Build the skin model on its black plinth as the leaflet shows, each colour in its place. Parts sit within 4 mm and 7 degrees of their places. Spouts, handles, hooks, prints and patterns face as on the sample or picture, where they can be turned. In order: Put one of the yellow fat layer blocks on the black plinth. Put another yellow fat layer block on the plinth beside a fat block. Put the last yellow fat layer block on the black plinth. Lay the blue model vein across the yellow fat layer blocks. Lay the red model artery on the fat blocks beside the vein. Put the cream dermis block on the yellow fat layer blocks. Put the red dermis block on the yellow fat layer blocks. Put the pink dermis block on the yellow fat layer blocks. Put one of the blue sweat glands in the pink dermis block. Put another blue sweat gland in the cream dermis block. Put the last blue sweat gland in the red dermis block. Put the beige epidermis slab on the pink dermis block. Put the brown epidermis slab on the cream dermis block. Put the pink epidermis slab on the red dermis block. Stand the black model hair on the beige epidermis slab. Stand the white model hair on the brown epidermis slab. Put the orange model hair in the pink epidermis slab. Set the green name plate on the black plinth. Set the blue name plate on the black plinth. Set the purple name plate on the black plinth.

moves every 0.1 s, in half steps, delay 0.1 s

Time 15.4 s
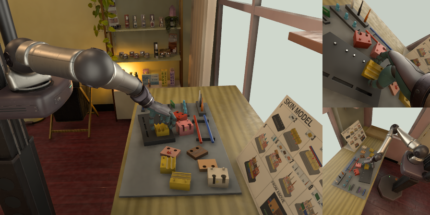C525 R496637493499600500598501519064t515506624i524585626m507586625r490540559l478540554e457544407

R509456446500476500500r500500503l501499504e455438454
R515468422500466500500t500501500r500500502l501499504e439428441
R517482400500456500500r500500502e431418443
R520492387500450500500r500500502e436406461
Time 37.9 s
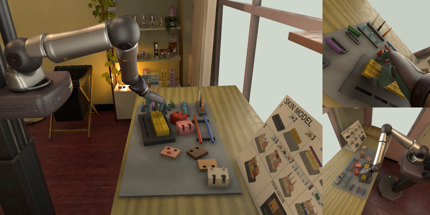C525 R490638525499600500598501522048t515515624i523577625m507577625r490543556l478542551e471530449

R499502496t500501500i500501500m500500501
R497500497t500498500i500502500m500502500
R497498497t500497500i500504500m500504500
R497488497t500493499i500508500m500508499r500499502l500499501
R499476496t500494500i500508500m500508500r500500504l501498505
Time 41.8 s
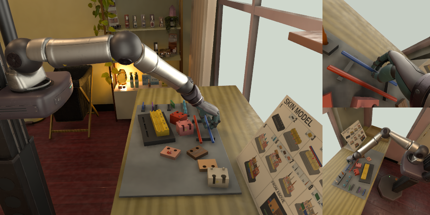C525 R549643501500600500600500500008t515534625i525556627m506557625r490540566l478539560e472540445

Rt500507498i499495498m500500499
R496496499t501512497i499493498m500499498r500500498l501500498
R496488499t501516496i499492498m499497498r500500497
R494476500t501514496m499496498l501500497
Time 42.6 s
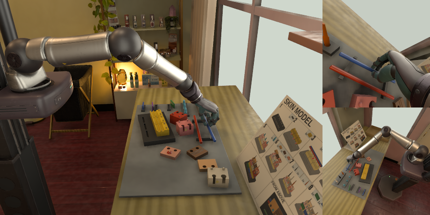C525 R546637502500600500600500502005t514536624i524555626m506556625r490540561l479539556e471533442

R391440512500490500500t502512496r500500497l500500498e477430460
R375458512500488500500t501507497i499496499m500498499l500501498e477442460
R366474516500486500500t501506498r500501497l500501498e479452468
R381488512501488502500t500499502i500499501m500498502r500500507l500499506e483468475
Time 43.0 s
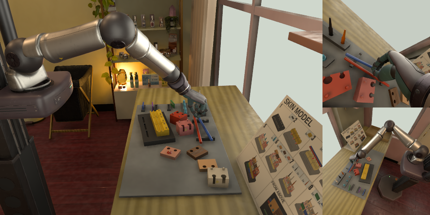C525 R530629504501600500600499507000t515543622i523551625m506553623r490540558l479540553e467523436

R420494509m500499502
Rt500501501m500498501
Rt501504499i500497499m500499499
R494498500500500500500t501507497i499496498m500497498r500501498l500501498
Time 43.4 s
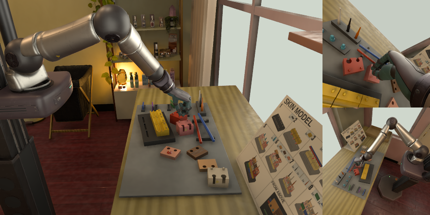C525 R518628505500600500599500511000t515541625i524551626m506552625r490540565l479539559e466521434

R498498499t501504498i500498499m500499499r500500497l501500498
Rt500504499i499498499l501500497
Rm500499500r499500498l500501498
R501496498i499498499l500500499
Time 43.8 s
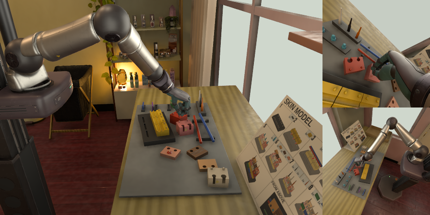C525 R518628505500600500599500511000t515542624i524550625m506552625r491540563l479539557e466520434

R510490497t501498499i500503500m500503500r500501500
R526482495t500491500i501511501m500510500r500500502l500500502
R552480495502500499500t500487500i500509499m500511500r500501503l500500503
R578484492504498499500t500488501i500511500m500510501r500500502l500500502
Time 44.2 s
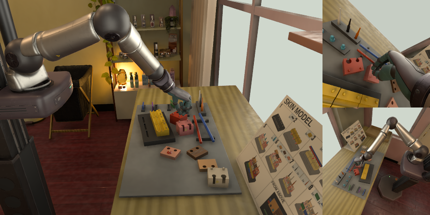C525 R520626505500600500599500511004t515538624i524557626m506557625r490540563l478539557e466519435

R603496490504498501500r500500502l500500502e511526510
R613512489504498501500m500503500e519548516
R609530488
R590544489504500499500l501500500
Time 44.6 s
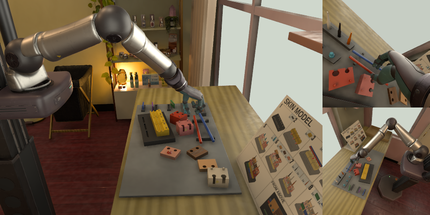C525 R533626504499600502599500512021t515528625i524564625m506565626r490541565l478539559e467522436

R562548490
R536546495
R515536496
R506524498
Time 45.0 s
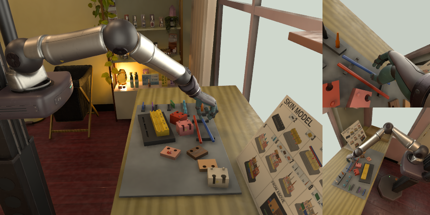C525 R546634503499600503599500512022t515528625i524565626m507565625r490541566l479539559e470533440

R499514498
hold
R498502499
hold
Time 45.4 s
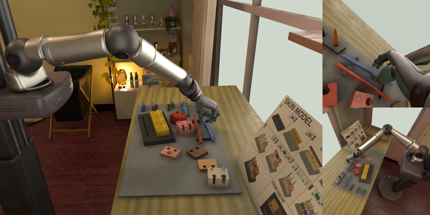C525 R546636503500600503599500512022t515528625i524565626m507565625r490541566l479539559e471534440

hold
R498504501500498500500
R498512501
R498524501
R498532499t500506500i500494500m500495500
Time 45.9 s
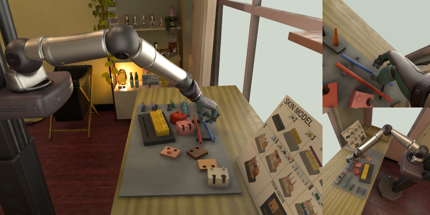C525 R547637503500600503599500513022t515528625i524565626m507565625r490541566l479539559e471535441

R498530499502500499500
R498522499t500506500i500494500m500495500
R498512499t500506500i500494500m500495500
Rt500506500i500494500m500495500
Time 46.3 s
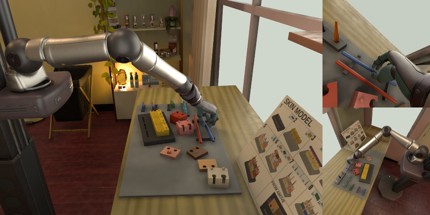C525 R546642503499600504599500513011t515534625i524559626m506560625r490541566l479539559e471538441

Rt500501499i500499499m500495500
Rt500504499i499497499m500499500
Rt500509497i499495498m500498498
Rt501514496i499493498m499496498r500500497l500500497
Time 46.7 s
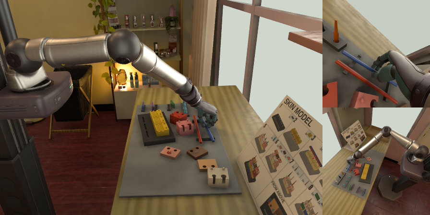C525 R547642503500600504599500513008t515534625i524557626m507557626r490541566l479539559e471538441

R498494499t501515495i498492497m499495497
R498486499r500500497
R492472500r500500497l501501498
R482454501l501501498e495470487
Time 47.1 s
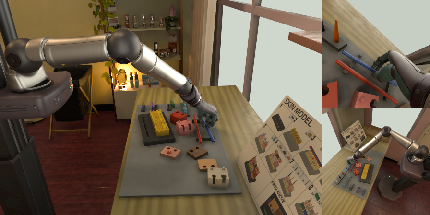C525 R546642503500600504599500513006t515536625i524557626m506557625r490541563l479539557e471538441

R455438503500498500500e488450476
R429430506498496501500m500494498r500500497l500500498e482436470
R397436508
R374448510498496501500
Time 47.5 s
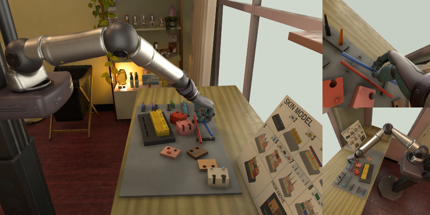C525 R541634504500600504599500513006t514536625i524557626m506558625r490541560l479540555e469531438

R357468513498494501500r500501498l500501498e478448473
R351484514496494499500e483466475
R349494515496494499500e487478481
R353496514496494499500r499501499l500501499e491486488
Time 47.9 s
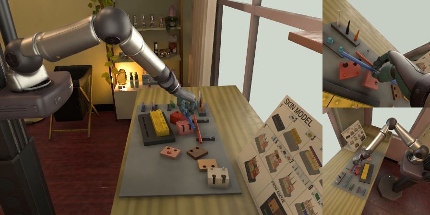C525 R518628506500600502599500516006t514536625i523557626m506557625r490541557l478541552e465521432

R365498513498494501500e494490493
R385500509498496501500e499498496
R415508508e503504505
R445518504e507516504
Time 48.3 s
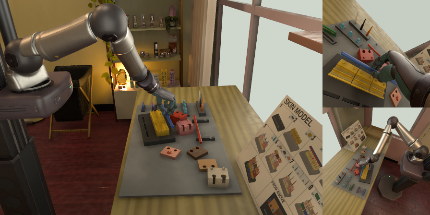C525 R498628508500600501598499519006t514536625i523557626m506557625r490542556l478542551e465520432

R469522502500498500500
R485522500
R494514500
hold
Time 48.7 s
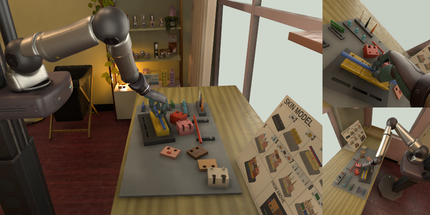C525 R493631508500600500598500520006t514536625i523557626m506557625r490542556l478542551e466523432

hold
hold
hold
R498502501500504500500
R496506501499506502500
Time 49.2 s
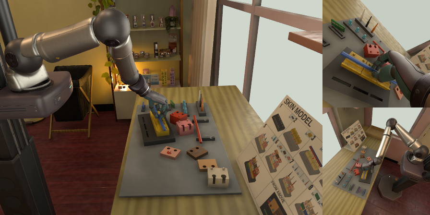C525 R493632509500600500598500519006t514536625i523557626m506557625r490542556l478542551e466523432

R496508501499506502500t503513496m499493497r500501499
R496510501500506500500t502510497i499494498m500495497
R496508501500504500500t501503499i500498499m500498499r500501500
Rt500499500i500501500m500502500r500499501
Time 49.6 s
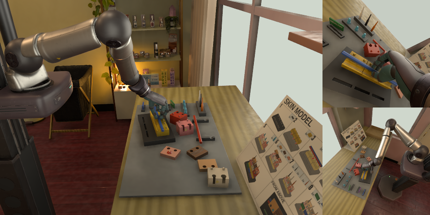C525 R492633509500600500599500516007t515535625i524557626m506557625r490543556l478542551e467525434

Rt500497500i500503500m500504501
R499498498t500496499i500506500m500506500
R499490498t500495500i500508500m500505500r500498503l501498502
R501480498t500497500i500508500m500504500r500499506l500499503
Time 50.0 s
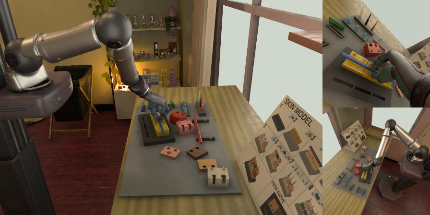C525 R492633509500600500599500516017t515531624i524562625m506563625r490541557l478542552e467525434

R509468496i500503500l501498505
R523464494500502500500i500499500r500500503l500499503
R551470489500504500500r500500502e491482488
R580480483500508500500t500501500m500499500r500500502l500500502
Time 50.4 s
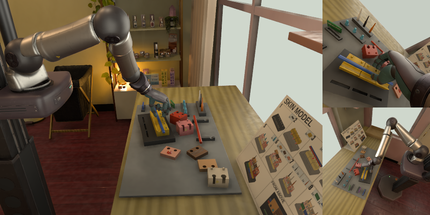C525 R496629508500600500599500515020t515529625i524564625m506564625r490540563l478540556e466520433

R610490477500512500500i500499500r500500502
R630496474500514500500r500500502
R639498472501514498500r500500502l500500502e509518510
R639502472501514498500e512526513
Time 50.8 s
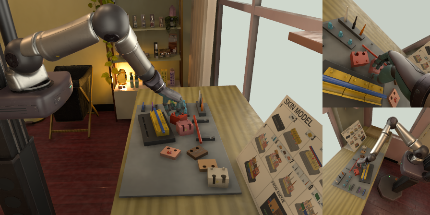C525 R515628505499600500600501508018t515530625i524563625m506563625r490540565l478540558e466521434

R627514473501512498500e514536515
R607526476499512498500l501499501e518546520
R578538482
R549544489
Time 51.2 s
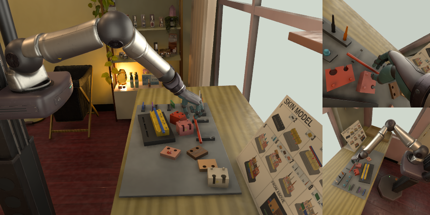C525 R533631501500600500600500502018t515530625i524563625m506563625r490540566l479539560e468527437

R525538493
R509528496
R501516498
hold
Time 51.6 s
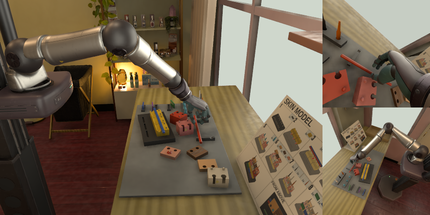C525 R536636501500600500600500501018t515530625i524563625m506563625r490540566l479539560e469531438

hold
hold
hold
R498504501
R498512501502502501500
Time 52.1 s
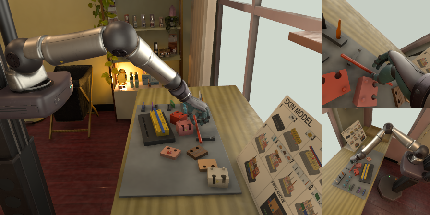C525 R536637501500600500600500501018t515530625i524563625m506563625r490540566l479539560e470532438

R498524501
R499532498t500505500i500495500m500495500
R499530498t500505500
R498524499t500505500i500495500m500495500
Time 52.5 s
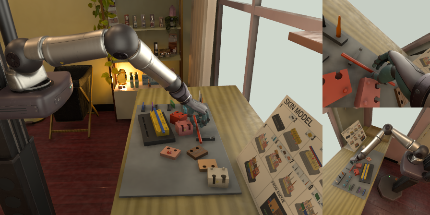C525 R536642501499600501600501500010t515535624i524560626m506560626r490540566l479539560e470535439

Rt500505500i500494500m500495500
Rt500499500i500495500m500495500
Rt501504499i500499499m500499499
Rt501509497i499498498m500498498r500500498l500501498
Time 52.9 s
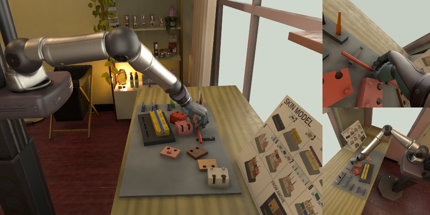C525 R537643501500600501600500500007t515534625i524556626m506557626r490540566l479539560e471536439

Rt501514495i499497498m500497497r500500497l501500497
Ri499495498m499495498l501500497
R498496499t501511496r500500497l501500497
R498488499r500500497
